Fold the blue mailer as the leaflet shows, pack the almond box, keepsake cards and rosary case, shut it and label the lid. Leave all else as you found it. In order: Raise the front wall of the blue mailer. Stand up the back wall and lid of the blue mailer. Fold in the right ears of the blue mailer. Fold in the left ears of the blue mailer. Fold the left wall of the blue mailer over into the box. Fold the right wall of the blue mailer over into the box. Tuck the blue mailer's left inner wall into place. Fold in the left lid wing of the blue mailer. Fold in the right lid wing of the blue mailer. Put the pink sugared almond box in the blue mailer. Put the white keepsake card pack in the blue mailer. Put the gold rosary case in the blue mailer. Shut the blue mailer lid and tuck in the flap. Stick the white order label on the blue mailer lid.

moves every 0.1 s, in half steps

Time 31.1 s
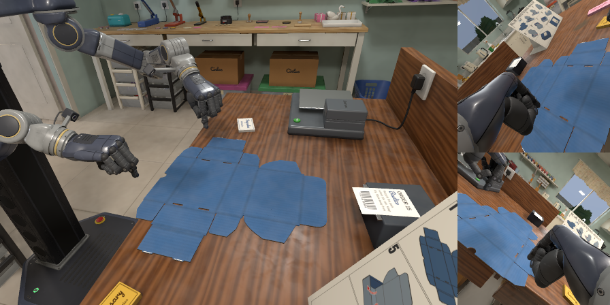C531 R442584377549587498587451495000t521545581i517547624m506543574r490540566l478539559e335585341 L482578421515597479444525579000t521456580i517453624m506456574r490460566l478461559e423559519

R489540585498504477500 L516520411498534500500
R490544577498502477500e480510523 L518520412500534500500
R490550567498500475500e495496493 L518520412500532498500
R493560548499500473500e505486472 L516522413498532498500
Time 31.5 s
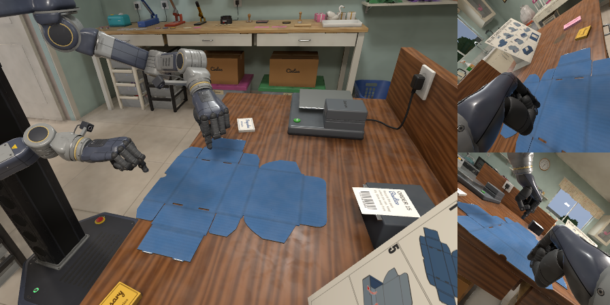C531 R442594394564577495577436494000t521544581i517547624m506543574r490540566l478539559e331588347 L485583401508597477466525591000t521456580i517453624m506456574r490460566l478461559e434555504

R495562528499500471500e514484468 L514524419498532500500
R495536515499498482500e512492480 L513528429498526500500
R497510506 L510536443498520498500
R498498500500500498500 L507544463498514498500
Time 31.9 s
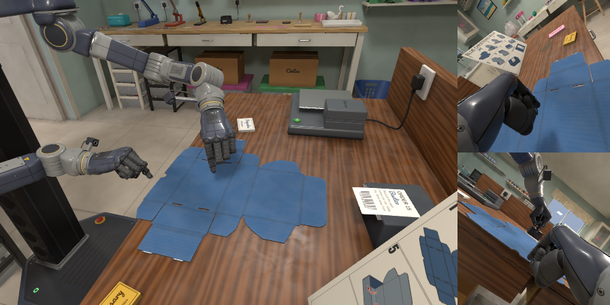C531 R442601396572570495569428495000t521544581i517547624m506543574r490540566l478539559e332586342 L488590386504597475484526595000t521456580i517453624m506456574r490460566l478461559e438554487

L502550480500508500500
L499552492500504500500
L498550498
R500500500 L500544502
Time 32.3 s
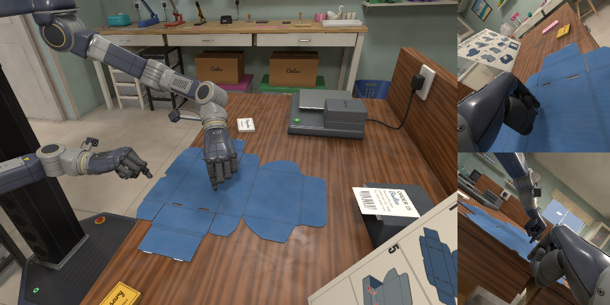C531 R442601396572569495569428495000t521544581i517547624m506543574r490540566l478539559e332586342 L488602384503597475487526596000t521456580i517453624m506456574r490460566l478461559e436558481

L500536502
L498536502
L497548504
L497550504
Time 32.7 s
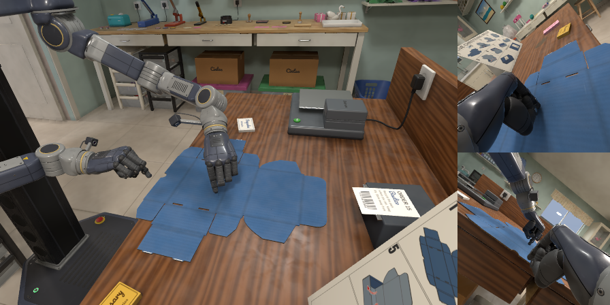C531 R441600397572569495569428495000t521544581i517547624m506543574r490540566l478539559e332586342 L488603384504596472487529595000t521456580i518455624m506456574r490460566l478461559e435560479

hold
hold
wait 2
Li499496501
R505502497
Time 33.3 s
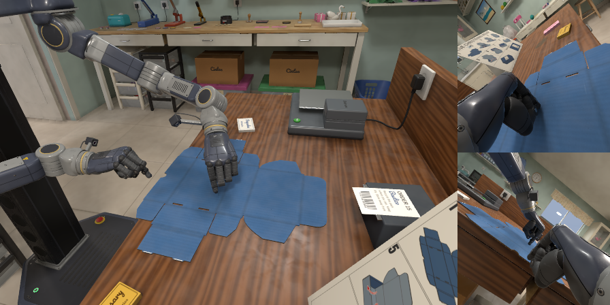C531 R441600396572569495569428495000t521544581i517547624m506543574r490540566l478539559e332586342 L488603384504596472487529595000t521456580i518455623m506456574r490460566l478461559e435561479

R507502495
R507504497 Li499495502
hold
Li499494502
Li499493502
R504504499
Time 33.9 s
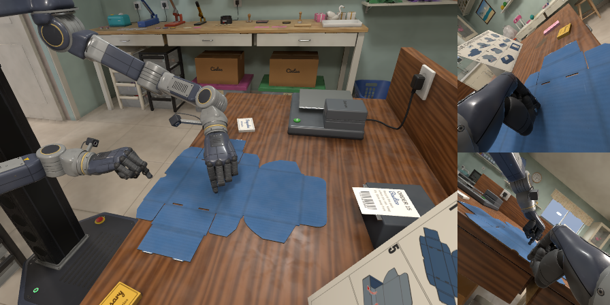C531 R442601396572569495569428495000t521544581i517547624m506543574r490540566l478539559e333586343 L488603384504596472487529595000t521456580i518455623m506456574r490460566l478461559e435561479

R506518499501500496500e510496492
R506532499499500492500e519492485 Li498490503
R511532496499500492500e516496493 Li498489503
R515526495501500494500
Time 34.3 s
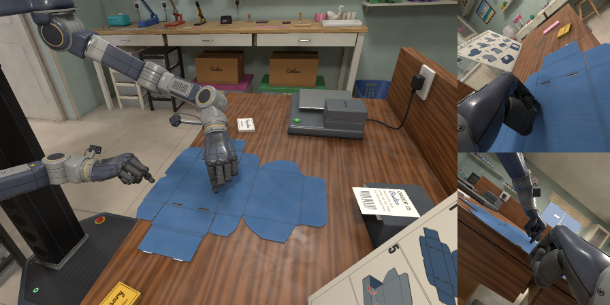C531 R443605396575565494565424495000t521544581i517547624m506543574r490540566l478539559e335585341 L488603384504596472487529595000t521456580i518455624m506456574r490460566l478461559e435560479

R521518494 Li499491502
R522510492 L498550502i499492502
R515498495500500500500
R509486497
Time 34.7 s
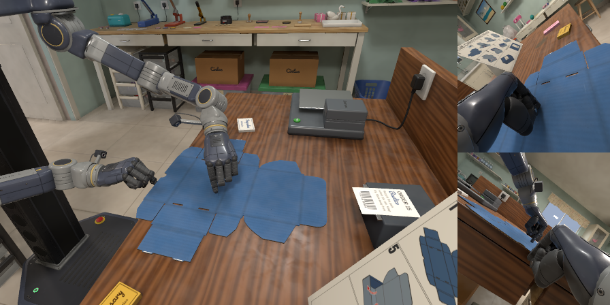C531 R446607395576564495564423495000t521544581i518546624m506543574r490540566l478539559e336586342 L488603384504596471487529595000t521456580i518455624m506456574r490460566l478461559e435560479

R507480497
R507478497500500502500
R509476496501500506500 Li498491502
R513472496502500511500
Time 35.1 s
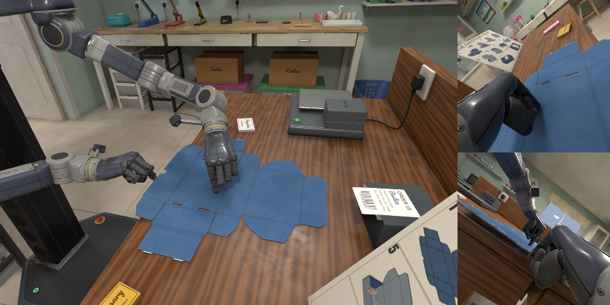C531 R446602395575566495566425495000t521544580i518544623m506543574r490540566l478539559e336586342 L488603384504596471487529595000t521456580i518455624m506456574r490460566l478461559e435560479

R515472495501502514500 Li498490502
R518472493501502514500i499505502 Li498489503
R522472492501500516500i499506502 Li498488503
R521476494499500516500i498507502e510514526 Li498487503
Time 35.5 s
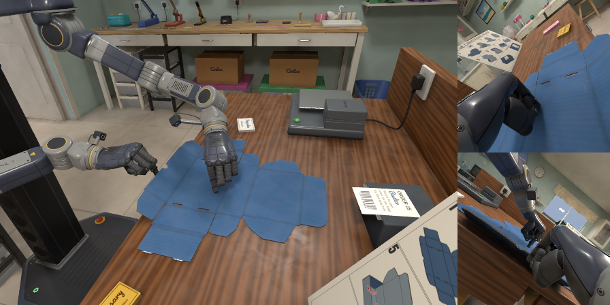C531 R449596394567574495574433494000t521544580i518542622m506543574r490540566l478539559e338588346 L488603384504596472487529595000t521456580i518454624m506456574r490460566l478461559e435560479

R513486494501500508500i498509503e505510519
Li497486503
Ri498508503 Li497486503
R505502497 Li497486503
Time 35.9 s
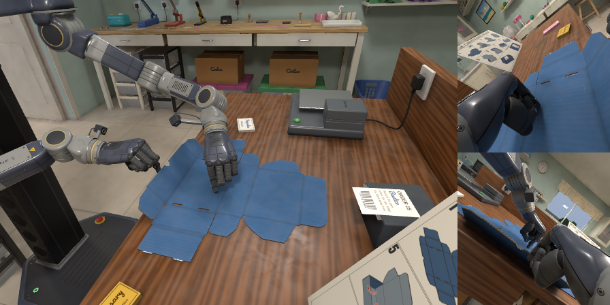C531 R450594394564576495576435494000t521544581i518545624m506543574r490540566l478539559e338589348 L488603384504596472487529595000t521456580i517454624m506456574r490460566l478461559e435561480

Ri498507502 Li497486503
R507502497i498508502
R518496493499500504500i498509502 L496550501i497486503
R530490489501498508500 L494550501
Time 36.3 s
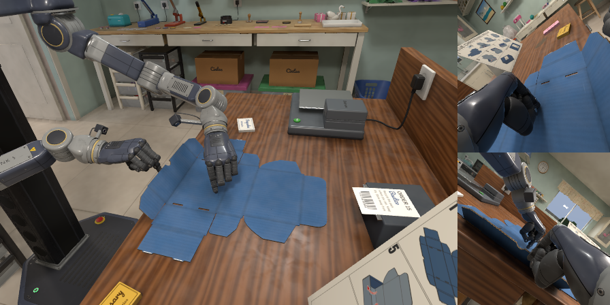C531 R451594394564577495577436494000t521544580i517546624m506543574r490540566l478539559e339590349 L488603384504596472487529595000t521456580i517453624m506456574r490460566l478461559e435561480

R539490487 L492550501i497486503
R543494487i498510503 L492550501i497485503e496506499
R543498487i498510503 L490550500
R543502485 L488550498
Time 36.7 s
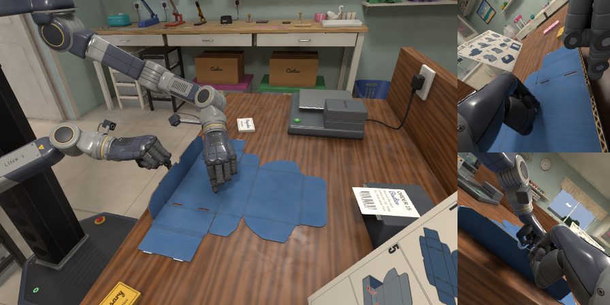C531 R459591392562579496578438495000t521544581i517548625m506543574r490540566l478539559e345591353 L488603385504596471486529595000t521456580i517451625m506456574r490460566l478461559e435560481

R543508485
R541512487
R539516487501500504500
R537522486500500510500
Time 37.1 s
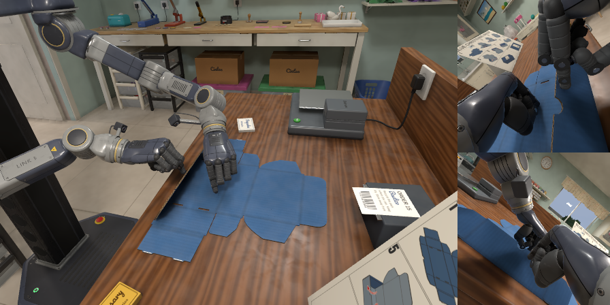C531 R467593389561580496579439495000t521544581i517549625m506543574r490540566l478539559e352589350 L488603385505596471486529595000t521456580i517450625m506456574r490460566l478461559e435561482

R535528488499502514500i498507502
R532532490501502514500
R526544488501500514500i498509503
R522558490501500514500i497513504
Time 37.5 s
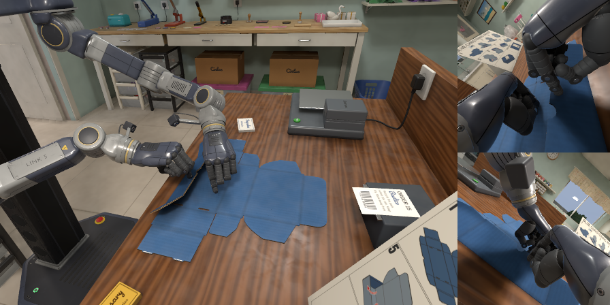C531 R471596388554584497584446494000t521544581i518543623m506543574r490540566l478539559e360586346 L488603385505596471486529595000t521456580i517449625m506456574r490460566l478461559e435561481

R518558491 Li498489502
Ri497515504
R518558491i497515504
Ri497516504
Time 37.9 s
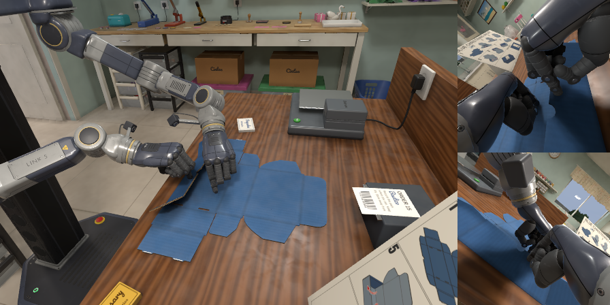C531 R472596388553585498584447494000t521544580i518543623m506543574r490540566l478539559e361585346 L488603385506596471486529595000t521456580i516448626m506456574r490460566l478461559e435561481

Ri497517504 Li498491501
Ri497518505
Ri497519505
hold
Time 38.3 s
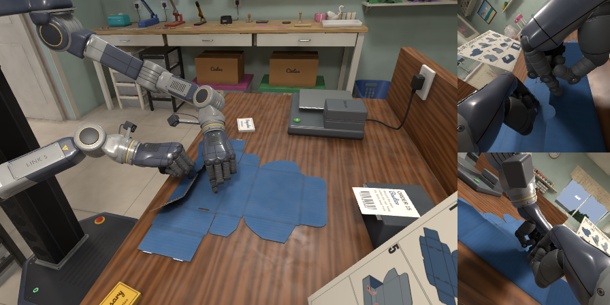C531 R472596388553585498584447494000t521544581i518543623m506543574r490540566l478539559e361585346 L488603385506596471486529595000t521456580i517448626m506456574r490460566l478461559e435561481

Ri497518505
Ri496520505 Li499491501
Ri496521505
Ri496522505
Li499492501
hold
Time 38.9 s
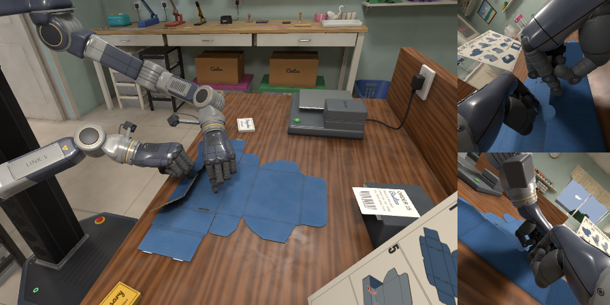C531 R471596388553585498585447494000t521544580i518544623m506543574r490540566l478539559e361585346 L488603385506596471486529595000t521456580i517449625m506456574r490460566l478461559e435561481

hold
Ri496522505
hold
Ri496523505 Li499492501
Ri496524505
hold
Ri496525505
hold
Ri496526505
Li499493501
Ri495527505
Li499493501
R520556491i495528505 Li499493501
R516544493 Li499493501
R509530494i495529505e507496497 Li499493501
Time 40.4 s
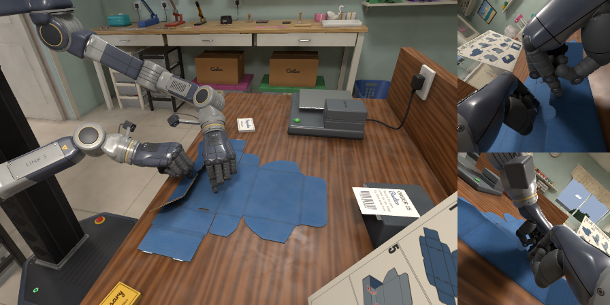C531 R471596388552585498585448494000t521544581i517546624m506543574r490540566l478539559e361585346 L488603385506596471486529595000t521456580i517450625m506456574r490460566l478461559e435561481

R505514495i495529505
R501502496
R492492499i496527504
R484484501 Li498490502
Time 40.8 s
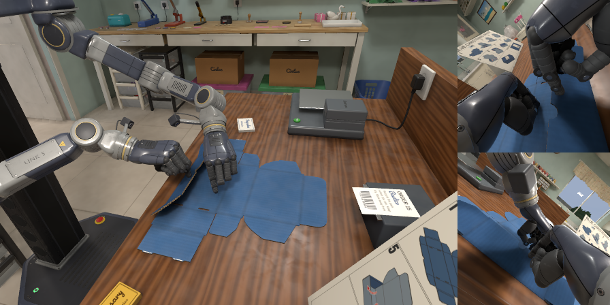C531 R468595389550587497587450494000t521544581i516553626m506543574r490540566l478539559e360585345 L488603385505596471486529595000t521456580i517451625m506456574r490460566l478461559e435561482

R479482502i496522503
R475484504i497519502 L488548498i498489502
R471486501500500502500i497517502 L490528498
R466492496499498506500i501494499e483500493 L494500499i498489502
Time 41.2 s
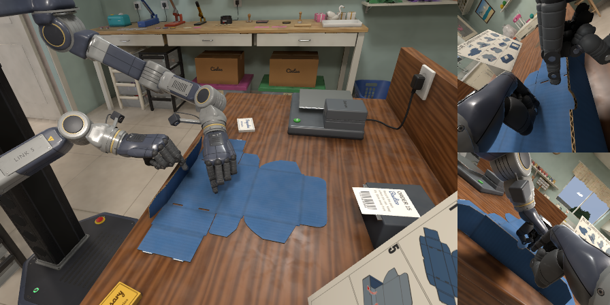C531 R462591390549587497587451494000t521544581i514572629m506543575r490540566l478539559e357587346 L488603385504596473487527595000t521456580i517449625m506456574r490460566l478461559e435560482

R467480482500498510500i502483498 L496474499506500501500
R469464468501498514500i503478496 L499448508502496500500
R477452457501496518500i503484496 L497438528500490500500i501503499
R491448450500496522500i501493498 L494442546500486498500i501507498
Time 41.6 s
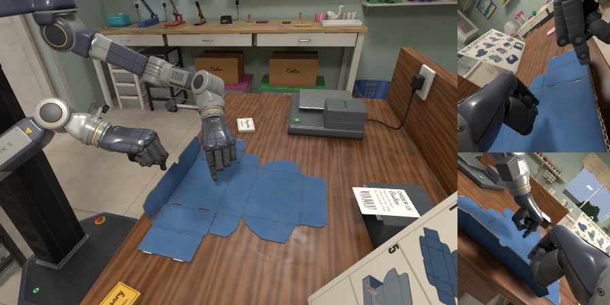C531 R456583381538592499592462495000t521544581i517548624m506543574r490540566l478539559e357582339 L488592388505597475482526595000t521456580i517449625m506456574r490460566l478461559e437557486

R512446445500500522500i500498499 L494448558500482500500e497486564
R532446445500504520500i500498500 L494450566500478500500
R546448445501508518500e567428465 L493452572500476500500
R552450446501510516500e565428475 L490450576500476502500
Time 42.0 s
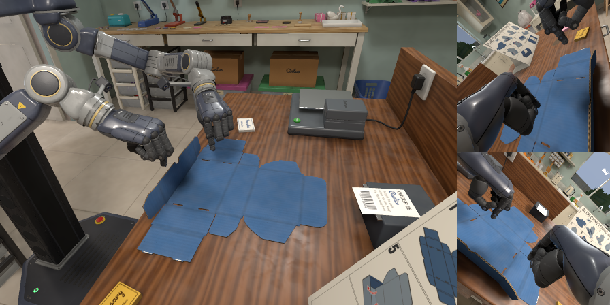C531 R464571369523597498597476491000t521544581i517547624m506543574r490540566l478539559e371568329 L487581404509597476466526590000t521456580i517454624m506456574r490460566l478461559e434555502

R537466464i500501500 L490450576500476502500
R512486488500502502500 L491454572502478500500
L493470548502486500500
L497488518500494500500
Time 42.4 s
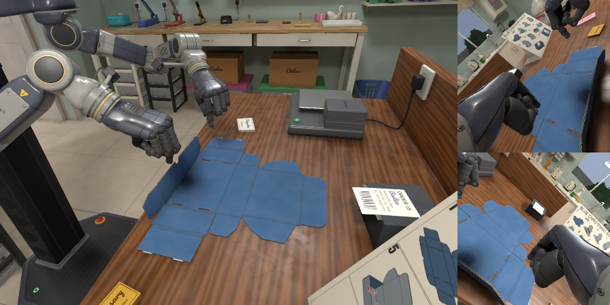C531 R467568366521598498597479490000t521544581i517548624m506543574r490540566l478539559e376562327 L486573417512597477453526585000t521456580i517454624m506456574r490460566l478461559e430553513

hold
hold
hold
hold
hold
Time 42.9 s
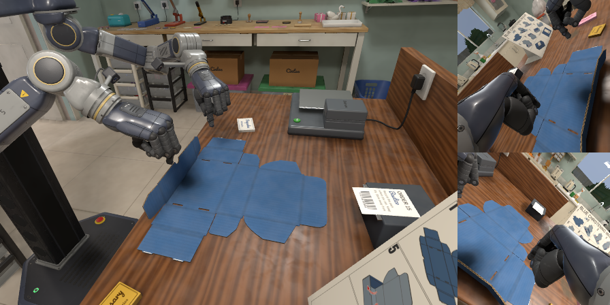C531 R467568366521598498597479490000t521544581i517548624m506543574r490540566l478539559e376562327 L486573416512597477453526584000t521456580i517454624m506456574r490460566l478461559e430553514

R494500501 L498502502
R493500503
hold
hold
hold
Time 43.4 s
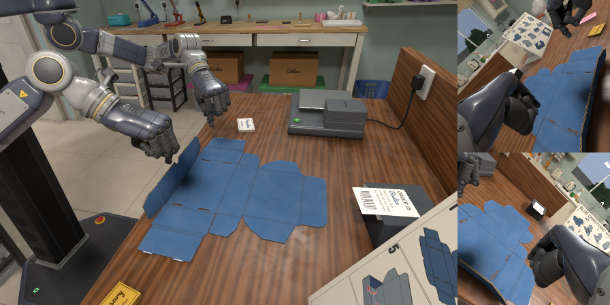C531 R466568366521598498597479490000t521544581i517548624m506543574r490540566l478539559e376562327 L486573416512597477453526584000t521456580i517454624m506456574r490460566l478461559e430553514

R498498500 B503502500
B511506500
B522512500
B533518501
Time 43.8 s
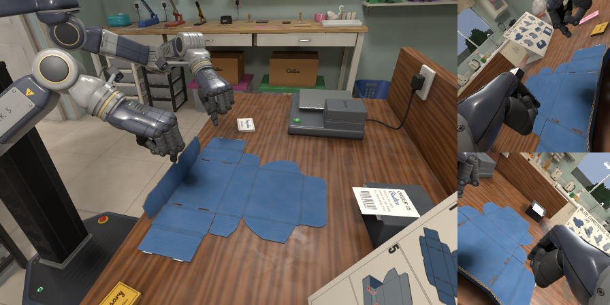C531 R471567367521598498597478489000t521544581i517548624m506543574r490540566l478539559e382562329 L491572417513597477453526584000t521456580i517454624m506456574r490460566l478461559e435554515

B541523501
B546526501
B549528501
B550528501
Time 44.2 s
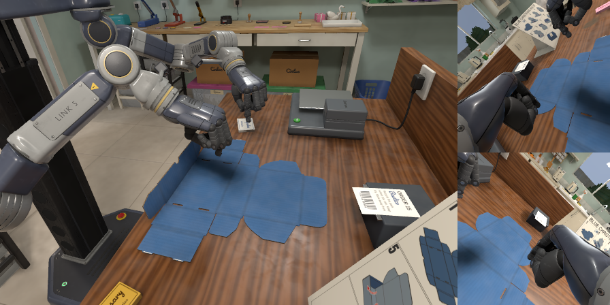C531 R495568373521598498597479490000t521544581i517548624m506543574r490540566l478539559e404562334 L514573423512597477453526584000t521456580i517454624m506456574r490460566l478461559e457554520

B548526500
B543524500
B536521501
B527516501
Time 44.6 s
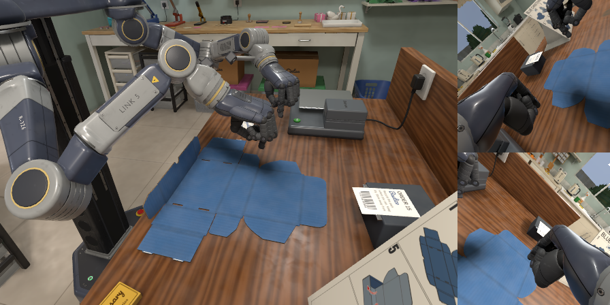C531 R517568378521598498597479490000t521544581i517548624m506543574r490540566l478539559e426562339 L536573429512597477453526584000t521456580i517454624m506456574r490460566l478461559e479554526

B517509500
B507503500
hold
hold
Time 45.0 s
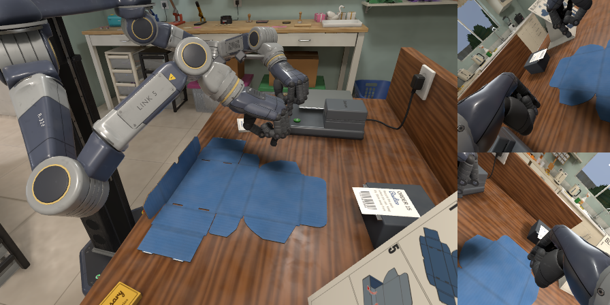C531 R521568379521598498597479490000t521544581i517548624m506543574r490540566l478539559e431562340 L541573430513597477453526584000t521456580i517454624m506456574r490460566l478461559e484554527

hold
hold
Ri500498500
R498498500t500500507i499507502
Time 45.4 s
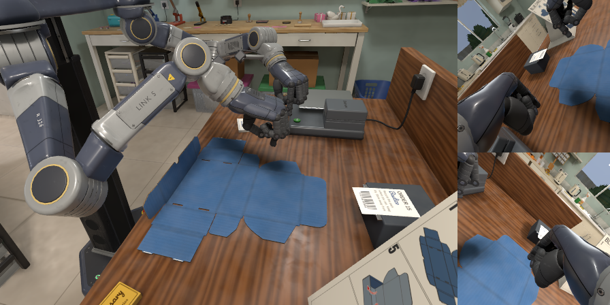C531 R521568379521598498597479490000t521544581i517548624m506543574r490540566l478539559e431562340 L541573430512597477453526584000t521456580i517454624m506456574r490460566l478461559e484554526

Rt498491529i497526505
Rt496467542i498544503l501500500
Rt495449532i498542498
Rt497456513i500532495
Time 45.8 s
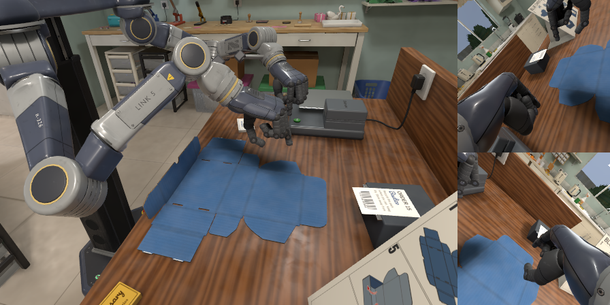C531 R521568379521598498597479490037t516514624i515589628m506543574r490540566l478539559e431562340 L541573430513597477453526584000t521456580i517454624m506456574r490460566l478461559e484554526

Rt499474500
Rt500490498i501507498
hold
R498500502t499505501i500494502 L496498499
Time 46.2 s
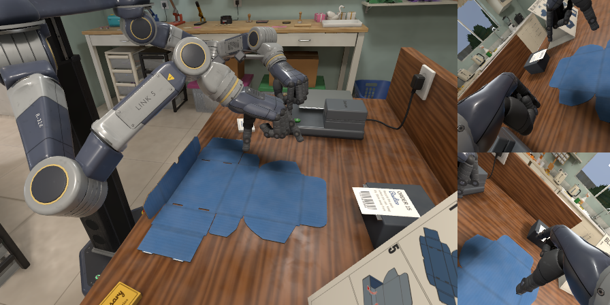C531 R521568379521598498597479490071t515488623i515605624m506543574r490540566l478539559e431562340 L541573430513597477453526584000t521456580i517454624m506456574r490460566l478461559e484554526

R514508513501504504500t500511501i500485501 L472508485500502500500
R534520526501508508500t500513501i500484499 L443520467498506500500
R543526534500510510500t500511498i500490495 L430526459496508497500
R543528534502512513500t500510492i501489484 L430528459496508497500
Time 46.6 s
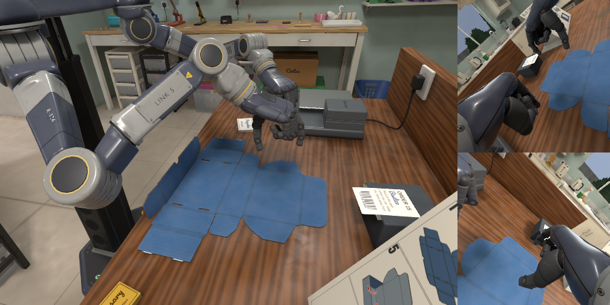C531 R527572383515599498598485485048t515503624i515588623m506543574r490540566l478539559e439560344 L531577424512596476456527586000t521456580i517454624m506456574r490460566l478461559e482558526

R541526530502512513500t501512484i501489485 L432530457498508500500e490524488
R540526525502510511500t501510485i501490489 L435532454498508500500e493522482
R538528517502506511500t501511490i500497496 L442538451498510500500
R533528508502504511500t499504496i500497499 L450546450498510500500
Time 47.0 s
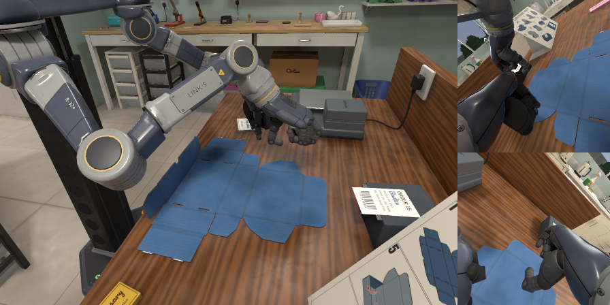C531 R536578389505600499597495478027t517517608i516575608m506543574r490540566l478539559e448556352 L517585414511596473462529588000t521456580i517454624m506456574r490460566l478461559e479564522

R531528499503502509500t500504499i500497500 L461552448500510500500
R532530493503500509500i500498500 L467554447500510500500
R530530491502500511500t500499500i500499500 L478536464
R528530493502500511500t500500499i500498499 L492514488
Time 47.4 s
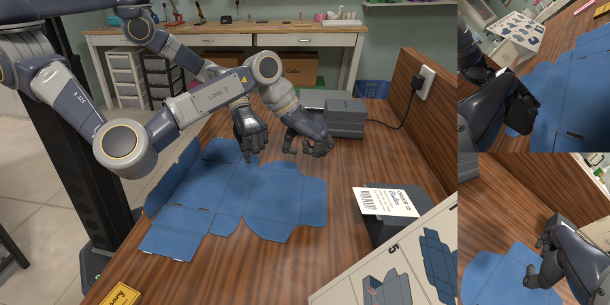C531 R544586388496600501597504477022t516520607i517572607m506543574r490540566l478539559e453554356 L510595403509596473468529590000t521456580i517454624m506456574r490460566l478461559e478569515

R530528493503500509500t500505499i501493498m500500497r500501498l501500498
R530528493503500509500t500502500i500500501m501500500r500501500l501500500
R528530493502500511500t500504500i500497500m500500499r500500499l501500500
R530530491500500510500t500499500i499503501m500500501r500500501l500500501
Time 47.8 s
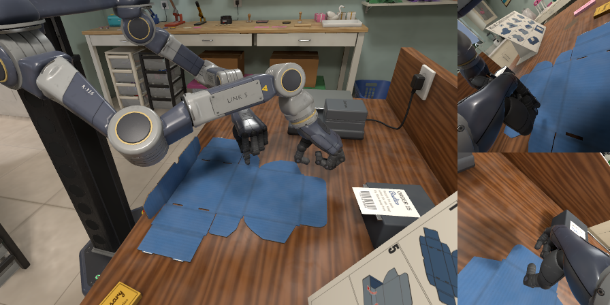C531 R550592386488599503597512477018t516523606i517569607m506543573r490541565l479539559e458551362 L510596403509596472468529590000t521456580i517454624m506456574r490460566l478461559e478570515

R530530491502500511500i500502500m500500501 L498498500
R528528491503500509500r500500501
R517518495501500504500
hold
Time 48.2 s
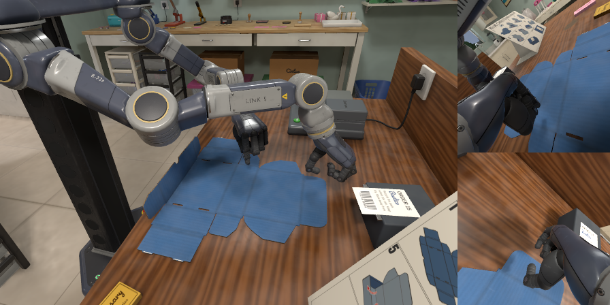C531 R556599384481598505595520477020t516522606i517571607m506543574r490540566l479539559e463546370 L510596403509596472467529590000t521456580i517454624m506456574r490460566l478461559e478570515

hold
hold
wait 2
R498498500
hold
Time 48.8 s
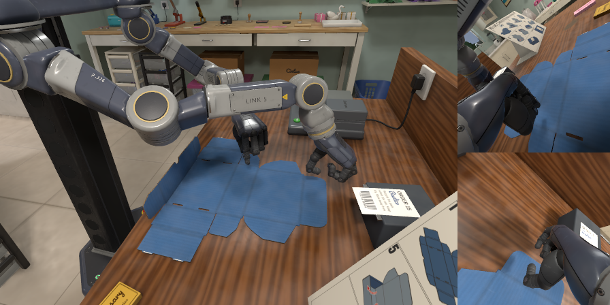C531 R556599384481598505596519477020t516522606i517571607m506543574r490540566l479539559e463546370 L510595403509596472468529590000t521456580i517454624m506456574r490460566l478461559e478570515

hold
R496508497 L498518500
R494516497 L498536500e494508501
R494512499 L498540500
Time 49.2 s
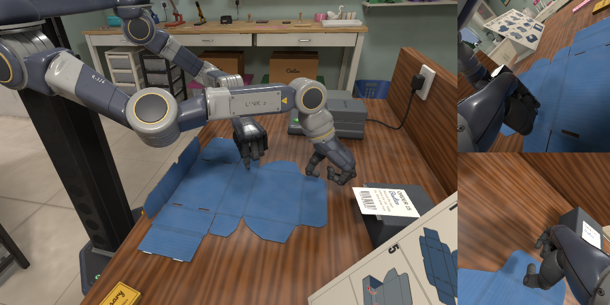C531 R556601384481598505596519477020t516522606i517571607m506543574r490540566l479539559e463547370 L510601403510596472468529590000t521456580i517454624m506456574r490460566l478461559e477571515

L498534500
L498530500
L498534502i500498501
L498536502
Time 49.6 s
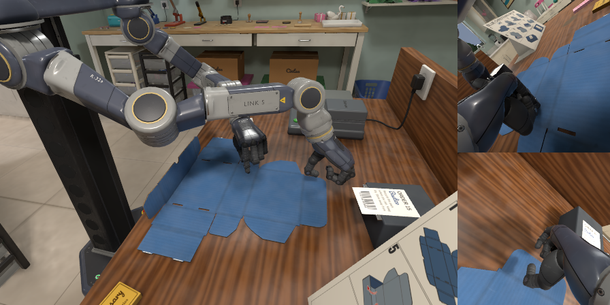C531 R555600384482598504596519477020t516522606i517571607m506543574r490540566l479539559e463547370 L510603403511595470468532589000t521456580i518454624m506456574r490460566l478461559e475572516

hold
Li499497501
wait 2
Li499496501
R503500496
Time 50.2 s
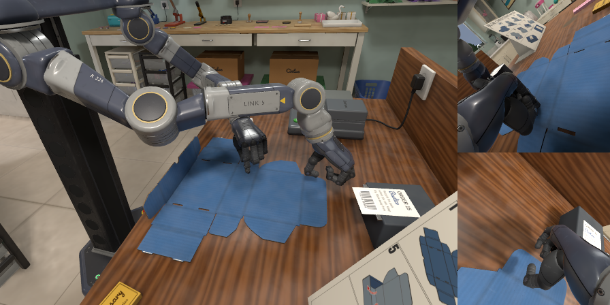C531 R555601384482598504596519477020t516522606i517571607m506543574r490540566l479539559e463547371 L510603403510595469468532589000t521456580i517454624m506456574r490460566l478461559e475573516

hold
R503500496
hold
Li499495502
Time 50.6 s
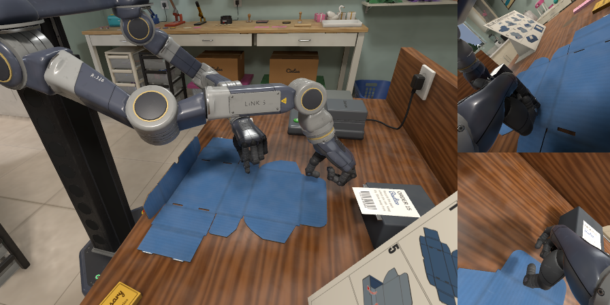C531 R556601384482598504596519477020t516522606i517571607m506543574r490540566l479539559e463546371 L510603403510595469468532589000t521456580i518454624m506456574r490460566l478461559e475573516

hold
R500510498
R498524500 Li499495502
R496532499 Li499494502
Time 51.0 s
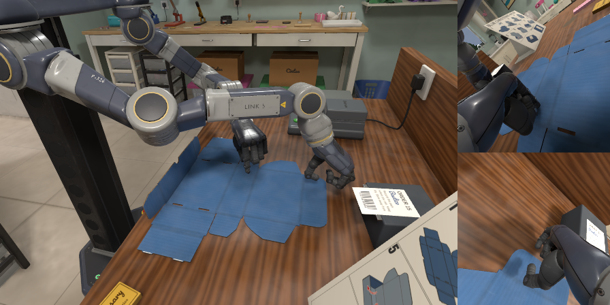C531 R556604384481598504596519477020t516522606i517571607m506543574r490540566l479539559e463547372 L510603403510595469468532589000t521456580i517453624m506456574r490460566l478461559e475573516

R498532498
R496524499
R487512502 Li499494502
R481512503i500501502e491510480
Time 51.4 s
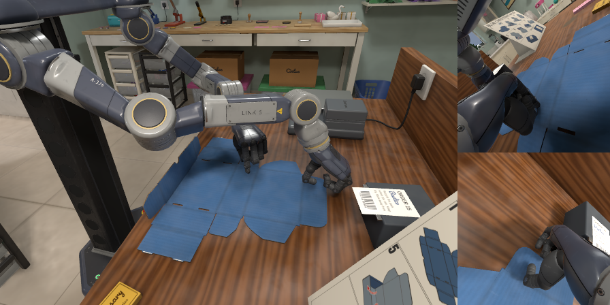C531 R554607384483598504596518477020t516522606i517571606m506543574r490540566l479539559e462550371 L510603403510595469468532589000t521456580i517453624m506456574r490460566l478461559e475573516

R479512502 Li499494502
R481512503
Li499493502
R494512499i499500502
hold
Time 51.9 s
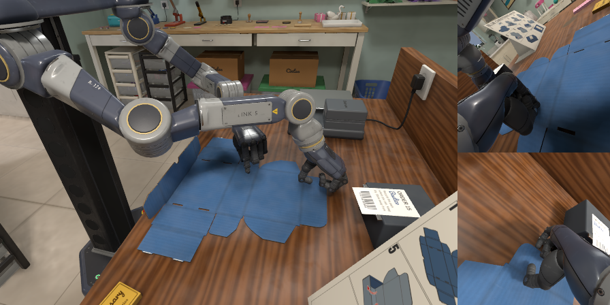C531 R553606385483598504596517477020t516522606i517572607m506543574r490540566l479539559e460551368 L510603403510595469468532589000t521456580i517453624m506456574r490460566l478461559e475572516

hold
R494506497 Li499492502
R494498497
R496490497i500499502 Li498491502
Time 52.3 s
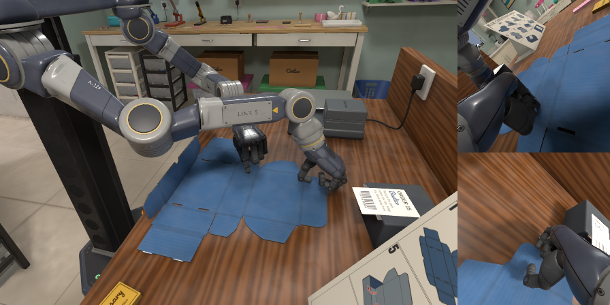C531 R552606385482598504596518477021t516522606i516573609m506543574r490540566l479539559e460551367 L510603403510595469468532589000t521456580i518453624m506456574r490460566l478461559e475573516

R496482497i500498501
R496476499
R494474499i500497498
R492470499
